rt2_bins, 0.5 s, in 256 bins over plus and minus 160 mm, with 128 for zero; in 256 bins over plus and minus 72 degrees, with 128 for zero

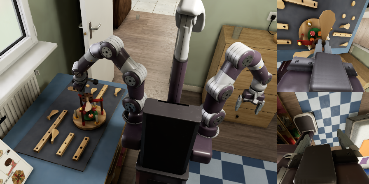R 221 -379 302, 0 0 -100, 0 -100 0, 94. L 192 562 242, 28 15 -95, 96 -11 26, 11. Base. Camera -796 49 1166, 75 13 -65, 21 -98 5

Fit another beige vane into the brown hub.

0 128 128 128 128 128 128 0 129 128 120 132 125 128 254 128 128 128
